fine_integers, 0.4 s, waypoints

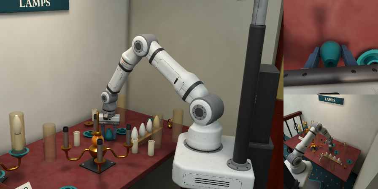R 550 -277 23, 0 0 -100, 99 17 0, 50. Camera 92 1384 809, 16 -94 -30, -98 -18 4
54975,-27667,2260,-20201,-24015,-24,4954

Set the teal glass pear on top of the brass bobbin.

54627,-23334,17077,-20210,-24027,-26,4448
